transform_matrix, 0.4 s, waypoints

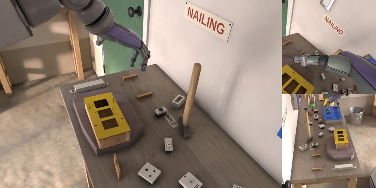R 704 68 287, 0 0 -100, 100 -2 0, 61, tips 105 9 82, 21 71 118, 4 99 123, -12 90 119, -30 76 104. Base. Camera 502 -407 601, 37 69 -62, 89 -45 3
matrix: 0.020 1.000 -0.005 0.704 1.000 -0.020 -0.002 0.068 -0.003 -0.005 -1.000 0.287; gripper: 0.061; thumb: 0.105 0.009 0.082; index: 0.021 0.071 0.118; middle: 0.004 0.099 0.123; ring: -0.012 0.090 0.119; little: -0.030 0.076 0.104
base: 0.000 0.000 0.000

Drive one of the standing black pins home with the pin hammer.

matrix: 0.020 1.000 -0.005 0.704 1.000 -0.020 -0.002 0.068 -0.002 -0.005 -1.000 0.252; gripper: 0.075; thumb: 0.103 -0.003 0.082; index: 0.020 0.076 0.120; ring: -0.012 0.098 0.119; little: -0.030 0.081 0.104
